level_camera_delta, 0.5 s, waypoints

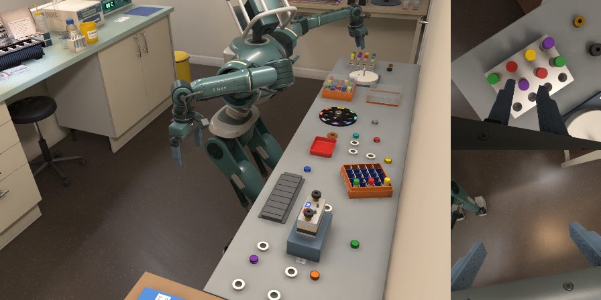R -153 723 1096, 0 100 0, -47 0 -88, 110. L 698 800 2195, 30 95 11, 35 0 -94, 29. Base. Camera 915, -3 55 84, 100 5 0

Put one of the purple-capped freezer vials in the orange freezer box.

R500500500 L500553500 B500500500
